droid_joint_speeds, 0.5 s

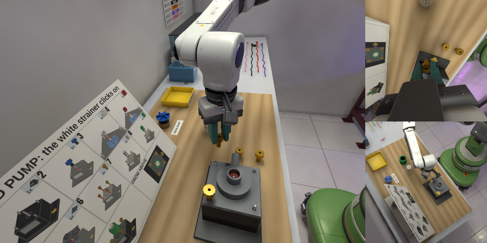R joints 43 88 -106 113 -98 76 -45, 704 84 143, 0 0 -100, -90 -44 0, 23. Torso joints 452. Base. Camera 691 446 494, 23 -74 -63, -97 -21 -10

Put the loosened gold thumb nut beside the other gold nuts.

[0.26, -0.29, -0.10, -0.07, -0.29, 0.01, 1.81, 0.88, -0.001, 0.000, 0.000, 0.000]
